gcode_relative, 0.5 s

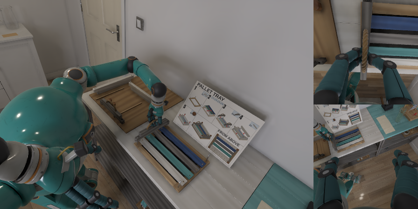R 281 -324 1259, 63 26 -73, 32 -95 -6, 126, tips 0 -75 146, 12 74 147, -12 74 147. L 469 147 926, 0 0 -100, 61 -79 0, 0, tips 0 3 144, 12 -3 146, -12 -5 145. Base. Camera 351 -550 1683, 12 74 -66, 99 -8 10

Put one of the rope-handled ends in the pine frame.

T2 G91 G1 X2.1 Y0.1 Z6.7 A-0.1 B-0.1 C0.5 S0.0
